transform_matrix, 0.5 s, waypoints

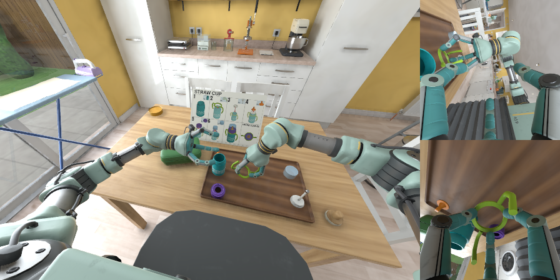R 492 -58 88, -1 30 -95, -99 -13 -3, 54, tips 0 -35 147, 30 18 147, -30 18 147. L 461 77 224, 0 -100 0, 35 0 94, 94, tips 0 55 146, 47 -27 147, -47 -27 147. Base. Camera 107 19 608, 71 15 -69, 21 -98 0
right matrix: 0.132 -0.991 -0.008 0.492 -0.944 -0.128 0.304 -0.058 -0.302 -0.033 -0.953 0.088; gripper: 0.054; thumb: 0.000 -0.035 0.147; index: 0.030 0.018 0.147; middle: -0.030 0.018 0.147
left matrix: 0.938 0.346 0.002 0.461 0.001 0.003 -1.000 0.077 -0.346 0.938 0.003 0.224; gripper: 0.094; thumb: 0.000 0.055 0.146; index: 0.047 -0.027 0.147; middle: -0.047 -0.027 0.147
base: 0.000 0.000 0.000

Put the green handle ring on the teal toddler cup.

right matrix: 0.132 -0.991 0.000 0.485 -0.482 -0.064 0.874 -0.070 -0.866 -0.115 -0.486 0.164; gripper: 0.039; thumb: 0.000 -0.019 0.142; index: 0.013 0.007 0.141; middle: -0.013 0.008 0.141
left matrix: 0.934 0.357 -0.006 0.468 -0.005 -0.006 -1.000 0.038 -0.357 0.934 -0.004 0.224; index: 0.048 -0.028 0.146; middle: -0.048 -0.028 0.146
